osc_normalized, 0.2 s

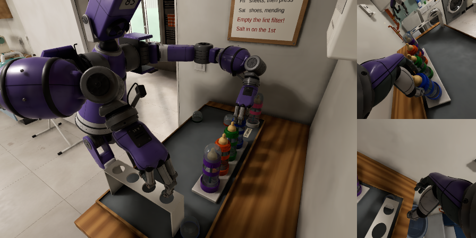R 528 -317 1144, 0 1 -100, 98 -17 0, 64, tips 15 7 124, 24 86 125, 6 86 126, -10 40 66. L 573 184 1047, 1 0 -100, -10 100 0, 44, tips 16 -18 124, 24 -76 125, 6 -77 125, -11 -43 55. Base. Camera 733 -527 1477, -47 71 -53, 84 54 -2

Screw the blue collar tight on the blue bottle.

[0.000, 0.000, 0.000, 0.000, 0.000, 0.000, -0.34, 0.000, 0.000, 0.000, 0.000, 0.000, 0.000, 0.000, 0.000, 0.000, 0.000, 0.000, 0.000, -0.003, -0.002, 0.001, -0.010, 0.002, -0.275, 0.39, 0.001, 0.031, 0.008, 0.001, -0.016, 0.002, 0.000, -0.012, 0.006, 0.000, 0.000, 0.000, 0.000, 0.000, 0.000]
